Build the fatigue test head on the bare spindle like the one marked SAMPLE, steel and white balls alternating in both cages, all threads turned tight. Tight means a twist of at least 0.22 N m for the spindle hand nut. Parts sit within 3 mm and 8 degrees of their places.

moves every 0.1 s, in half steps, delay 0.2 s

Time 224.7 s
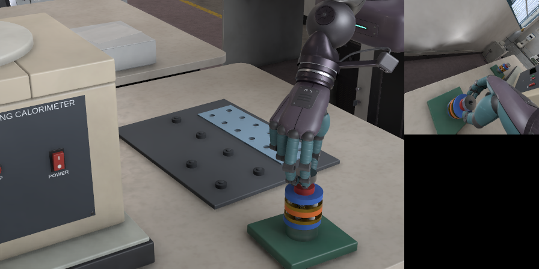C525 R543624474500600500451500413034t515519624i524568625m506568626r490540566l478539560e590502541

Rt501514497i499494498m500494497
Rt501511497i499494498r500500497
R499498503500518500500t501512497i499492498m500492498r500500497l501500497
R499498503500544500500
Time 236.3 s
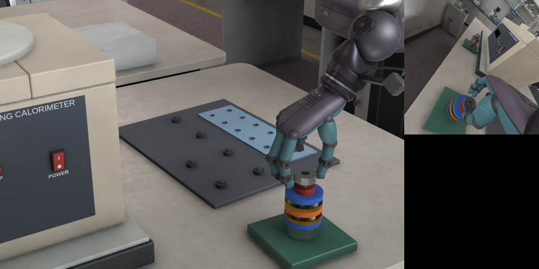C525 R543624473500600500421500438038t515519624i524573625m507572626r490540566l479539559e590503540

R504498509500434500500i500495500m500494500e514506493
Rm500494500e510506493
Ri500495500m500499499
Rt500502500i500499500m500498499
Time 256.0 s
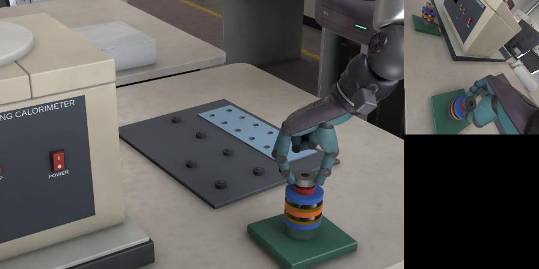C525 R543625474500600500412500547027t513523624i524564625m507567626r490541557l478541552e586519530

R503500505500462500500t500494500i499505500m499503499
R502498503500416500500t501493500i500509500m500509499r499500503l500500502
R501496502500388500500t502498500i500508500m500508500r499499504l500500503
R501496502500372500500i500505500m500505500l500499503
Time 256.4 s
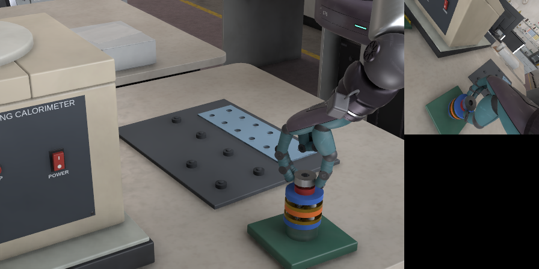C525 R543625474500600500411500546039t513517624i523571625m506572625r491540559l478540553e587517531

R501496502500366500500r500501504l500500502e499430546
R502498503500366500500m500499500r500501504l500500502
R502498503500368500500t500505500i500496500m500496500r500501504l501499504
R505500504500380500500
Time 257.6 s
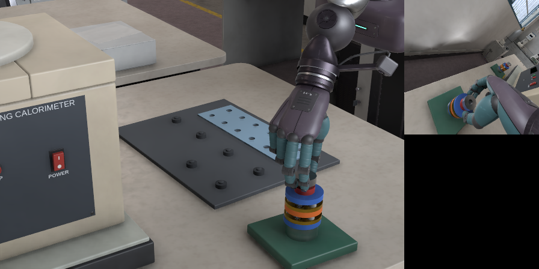C525 R543625474501600500451501413036t515519624i524570625m506569625r490540566l479539560e595505538

Rt501514498i499493499m500494498l501500497
Rr500500497
Rt501511498i500493499m500493498r500500497l501501497
Rt502518496i499489498m499489497r500500497
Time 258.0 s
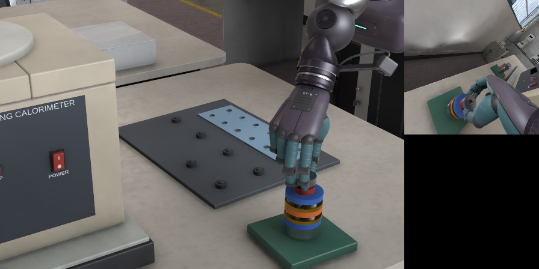C525 R543625474500600500451500413029t515524624i524568625m506568625r490540563l479539557e596505538

R501498504500502500500t503530490i498483495m499484494r500500497l500500498
R501498504500504500500t504535486i497482493m499482492r500500497l500500498
R501500504500510500500t504537485i497480493m500480492l500500498
R501500504500516500500r500501497l500501498
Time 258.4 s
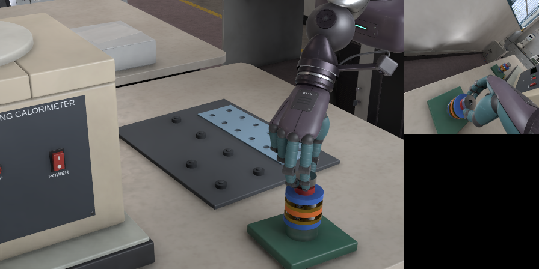C525 R543625474500600500451500413027t515525624i524566625m506567625r490540560l479539555e596505538

R499502503500524500500
R499506503500532500500m498479491l500501499
R499506503500540500500
R499506503500548500500t507537485r499501499l500501499e453492509
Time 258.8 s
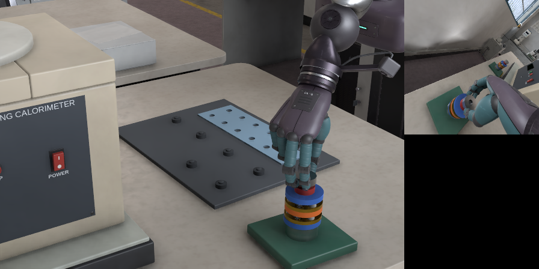C525 R543625474500600500443500418026t514525624i525566625m507567625r490541557l479540552e594504539

R498506504500554500500
R498506504500558500500
R499506506502558499500t511537485m501482492r500501499
R501506504502560499500
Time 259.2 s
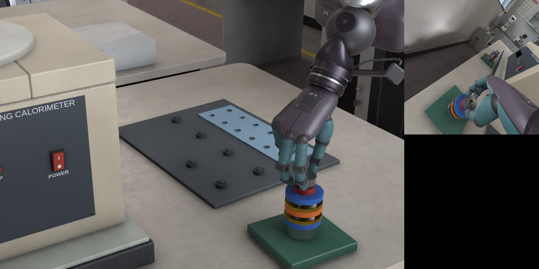C525 R543625474500600499421500439024t510526623i525565625m504565625r490542556l478541551e588503541

R501506504502560499500
R502506503500556500500
R502504503500544500500t514537484i496481493
R502504503500532500500
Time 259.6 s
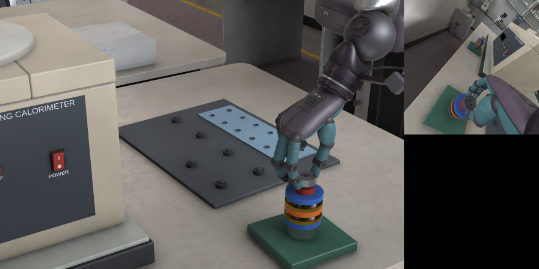C525 R543625474500600500407500464024t509526623i525565625m505565625r490543556l478541551e588505539

R502504503500524500500
R501504502500522500500t516537484
R501498502500500500500
hold
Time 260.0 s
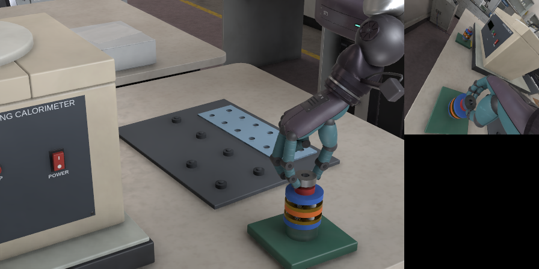C525 R543625474500600500401500483024t510526623i525565625m505565625r490543556l478541551e588507537

Rt516537484i495480492
hold
hold
R501502502500510500500
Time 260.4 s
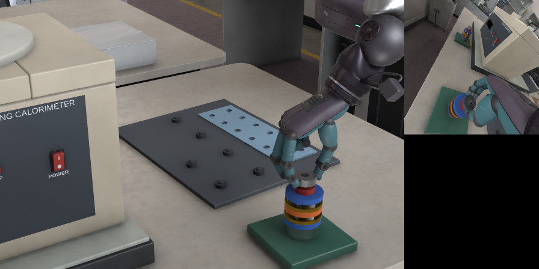C525 R543625474500600500402500480024t512526624i524566625m505565625r490543556l478541551e588506538

R502504503500518500500
R502506503500526500500
R502504503500530500500
R501504502500530500500t516537483
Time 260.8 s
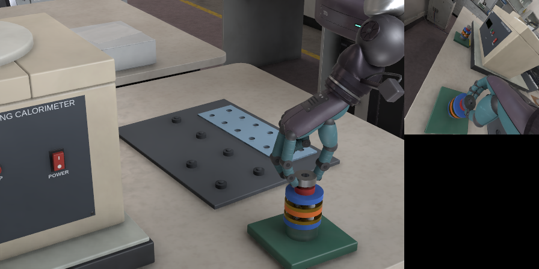C525 R543625475500600500401500485024t512526624i523566625m505565625r490543556l478541551e588507537

R501504502500530500500
R503504501500530500500
R503504501500530500500
R502504499500526500500
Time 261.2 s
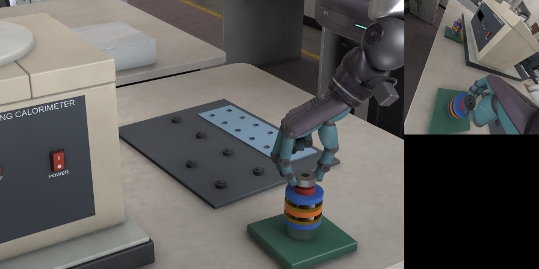C525 R543625475500600500400500503024t512526623i524566625m505564625r490543556l478541551e589509536

R502504499500520500500
R500504500500514500500
R500504500500512500500
R500504500497512499500
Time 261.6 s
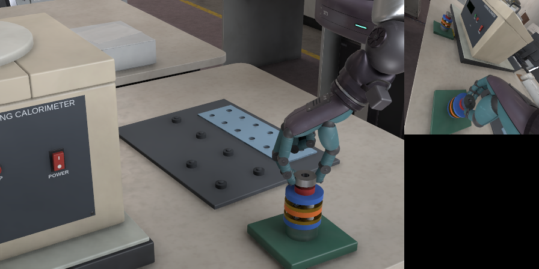C525 R543625475500600500401500513024t513526623i523567625m505564625r490543556l478541551e589511534

R501498502500498500500
R501498502500496500500
hold
hold
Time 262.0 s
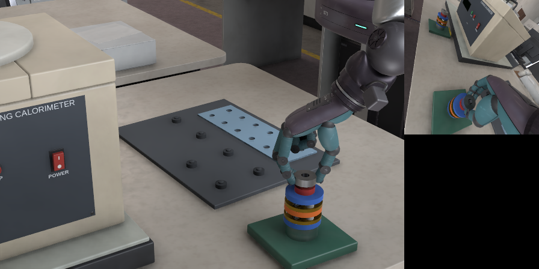C525 R543625475500600500401500515024t513526623i523567625m505564625r490543556l478541551e589511534

hold
R501500502500500500500t512529490i498483494m500488495
R501500502498498501500t505510498i499494499m500496499
Rt500499500i500501500m500501500
R501498502498498501500t500497500i499503500m500503500
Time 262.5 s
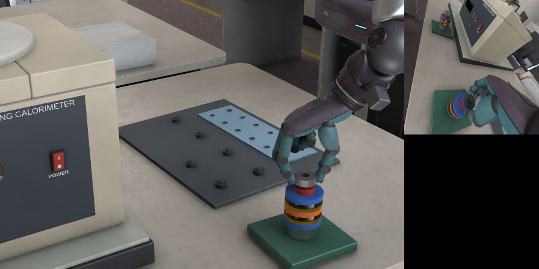C525 R543625475500600500401500513024t514526624i524567625m506564625r490543556l478541551e589511535

R500498500t501495500i499505500m500505500
R499498498500498500500t502487500i500514500m500515500r500500503l500500503
R499496498500496500500t502489500i500512500r500499504l500499503
R499494498t501494500i500506500m501509500r500498507l501498506
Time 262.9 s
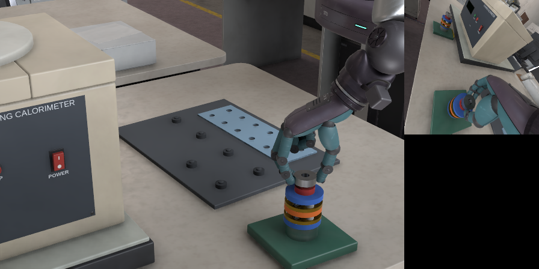C525 R543625475500600500401500511038t514519624i523573625m506571625r490542556l478541552e589510535

R501480502500496500500m501502500r500499504
R502466503r500500504l500500503
R503446508r500500502l500500502
R506430513t500501501r500500502l500500502
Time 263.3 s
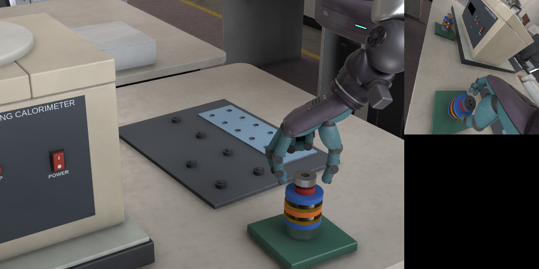C525 R543624474500600500400500510052t515513624i523580625m506580625r490541563l479539557e589509536

R510416527r500500502
R516410539r500500502
R521418553r500499501
R524432558
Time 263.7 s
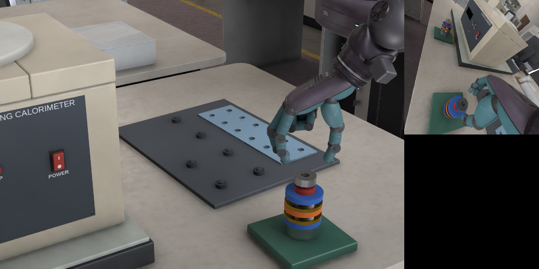C525 R544612476500600500400500509051t515514625i523580625m507580625r490541565l478539559e590500543

R523450557
R519466547
R512480533
hold
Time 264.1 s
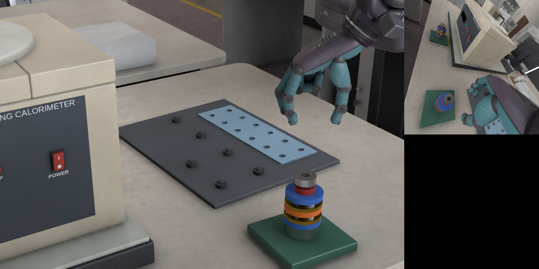C525 R548602485500600499400500509050t515514625i523580625m507580625r490540566l478539559e593491552

hold
hold
hold
hold
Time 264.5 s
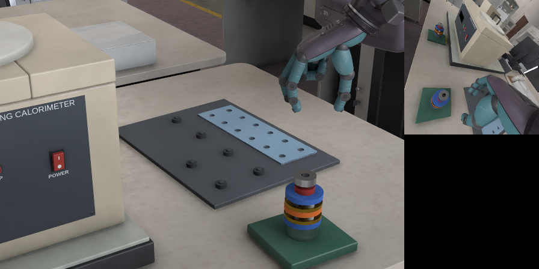C525 R549600488500600500400500509050t515514625i523580625m507580625r490540566l478539559e593490553

hold
hold
hold
hold
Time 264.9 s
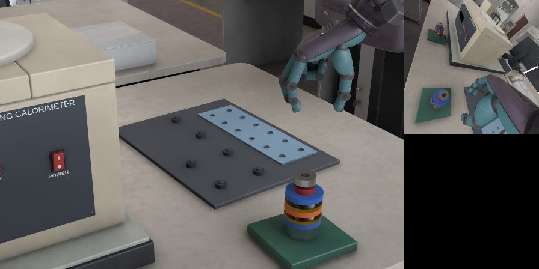C525 R549600488500600500400500509050t515514625i523580625m507580625r490540566l478539559e593490553

hold
hold
hold
hold
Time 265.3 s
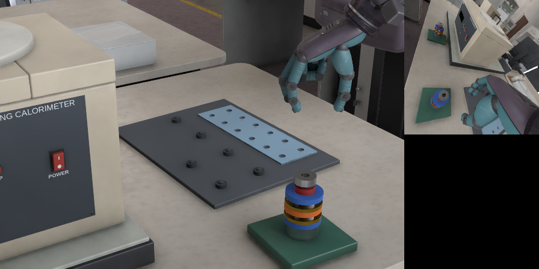C525 R549600488500600500400500509050t515514625i523580625m507580625r490540566l478539559e593490553

hold
hold
hold
hold
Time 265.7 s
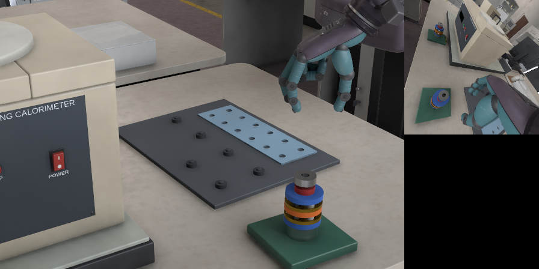C525 R549600488500600500400500509050t515514625i523580625m507580625r490540566l478539559e593490553

hold
hold
hold
hold
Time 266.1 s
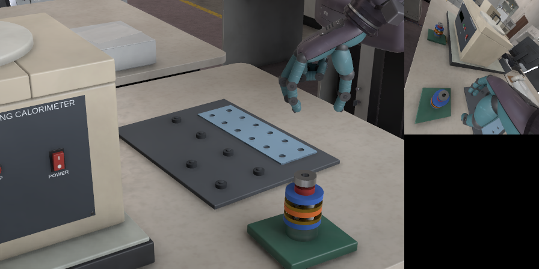C525 R549600488500600500400500509050t515514625i523580625m507580625r490540566l478539559e593490553

hold
hold
hold
hold
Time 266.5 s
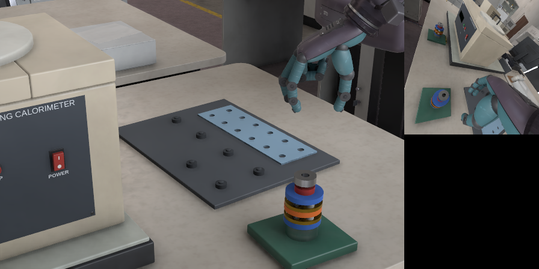C525 R549600488500600500400500509050t515514625i523580625m507580625r490540566l478539559e593490553

done
